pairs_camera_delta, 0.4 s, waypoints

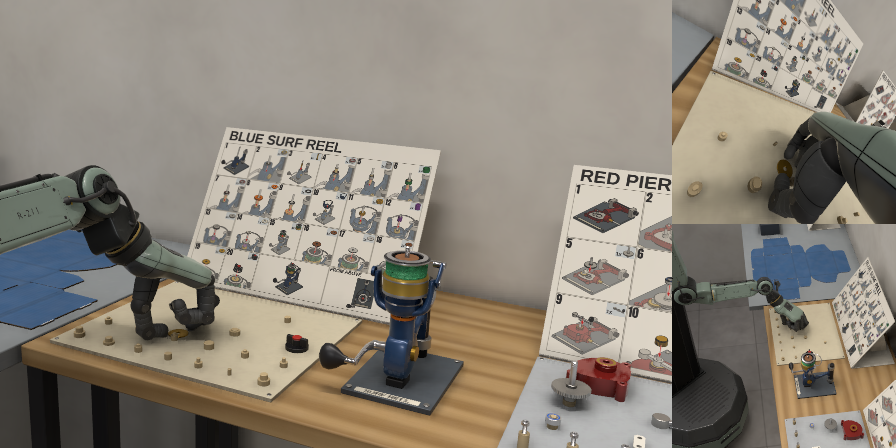R -234 165 1088, -1 96 27, 83 -15 54, 14, tips 22 33 128, 24 80 131, 8 52 89, -13 48 80. Base. Camera 440, 5 -97 -25

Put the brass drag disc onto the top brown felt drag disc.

position x=+0 y=+1 z=+0 grip=-14 thumb thumb_x=+0 thumb_y=+5 thumb_z=+0 index index_x=+0 index_y=-6 index_z=+0 middle middle_x=+0 middle_y=+0 middle_z=+0 ring ring_x=+0 ring_y=+0 ring_z=+0 | base forward=+0 left=+0 turn_left=+0.0
